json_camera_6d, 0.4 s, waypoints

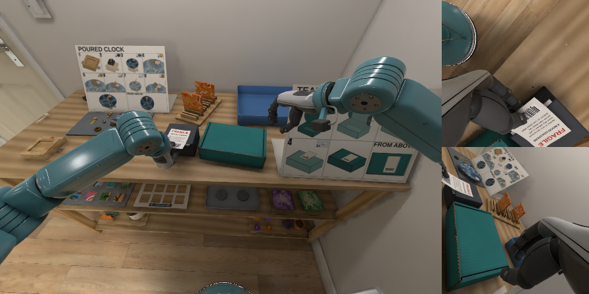R 168 -65 468, -7 54 84, -52 -74 43, 24, tips 15 27 124, 21 66 125, 4 67 125. L -162 0 537, 9 -36 93, 5 -93 -36, 0, tips 15 -39 124, 21 -51 125, 4 -54 125. Base. Camera 484, 0 -68 -73
{"right": {"position": [0.168, -0.065, 0.468], "rotation": [-0.853, 0.403, -0.333, -0.518, -0.739, 0.431], "gripper": 0.024, "thumb": [0.015, 0.027, 0.124], "index": [0.021, 0.066, 0.125], "middle": [0.004, 0.067, 0.125]}, "left": {"position": [-0.162, 0.000, 0.537], "rotation": [-0.995, -0.076, 0.065, 0.047, -0.931, -0.362], "gripper": 0.000, "thumb": [0.015, -0.039, 0.124], "index": [0.021, -0.051, 0.125], "middle": [0.004, -0.054, 0.125]}, "base": [0.000, 0.000, 0.000]}

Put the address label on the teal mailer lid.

{"right": {"position": [0.168, -0.065, 0.469], "rotation": [-0.860, 0.394, -0.325, -0.506, -0.744, 0.436], "gripper": 0.024, "thumb": [0.015, 0.027, 0.124], "index": [0.021, 0.067, 0.125], "middle": [0.004, 0.066, 0.125]}, "left": {"position": [-0.164, -0.012, 0.475], "rotation": [-0.995, -0.076, 0.065, 0.039, -0.893, -0.448], "gripper": 0.000, "thumb": [0.015, -0.043, 0.123], "index": [0.020, -0.049, 0.124], "middle": [0.004, -0.053, 0.125]}, "base": [0.000, 0.000, 0.000]}
